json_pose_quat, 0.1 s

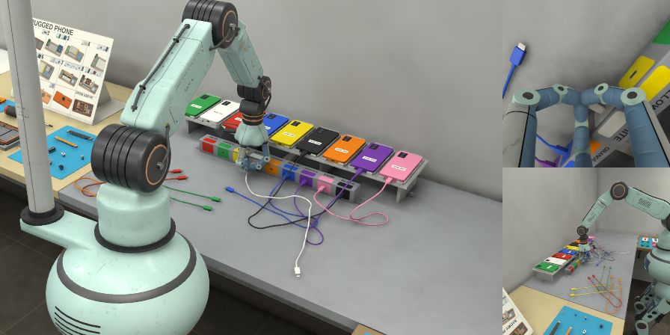R 542 46 21, -7 2 -100, 99 -8 -7, 4, tips 0 -14 133, 7 -3 133, -7 -3 133. Base. Camera -861 -740 1019, 74 41 -53, 48 -87 0
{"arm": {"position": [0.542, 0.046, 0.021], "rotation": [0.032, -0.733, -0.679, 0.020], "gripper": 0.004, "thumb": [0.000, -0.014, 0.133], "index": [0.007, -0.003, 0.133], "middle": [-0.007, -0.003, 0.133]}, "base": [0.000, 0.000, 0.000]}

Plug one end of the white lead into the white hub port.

{"arm": {"position": [0.551, 0.046, 0.022], "rotation": [0.029, -0.733, -0.679, 0.017], "gripper": 0.000, "thumb": [0.000, -0.009, 0.131], "index": [-0.001, 0.000, 0.129], "middle": [0.001, 0.000, 0.129]}}
